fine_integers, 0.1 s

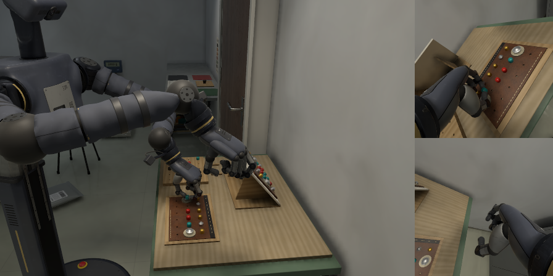R 701 -221 253, 0 0 -100, 100 0 0, 28, tips 16 17 107, 16 77 108, 6 43 74, -10 40 66, -21 39 59. L 543 -15 39, 0 0 -100, -99 15 0, 3, tips 18 -34 106, 19 -58 108, 7 -45 63, -10 -42 56, -22 -42 51. Base. Camera 782 -857 625, -19 90 -39, 98 21 1
70109,-22106,25343,-22172,-22238,68,2809,1593,1690,10683,1600,7673,10783,643,4326,7408,-989,3987,6590,-2111,3872,5918,54348,-1487,3940,20501,-23801,-93,266,1781,-3383,10597,1880,-5777,10808,661,-4521,6256,-1040,-4231,5616,-2179,-4233,5115,0,0,0

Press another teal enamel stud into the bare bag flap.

70086,-22042,25361,-22169,-22240,71,2837,1586,1657,10597,1602,7701,10778,644,4327,7419,-992,3992,6607,-2072,3897,5834,54538,-2180,3516,20487,-23815,-17,0,1828,-4113,10222,1961,-4876,10319,663,-4524,6247,-1015,-4222,5627,-2129,-4184,5143,5,0,-5
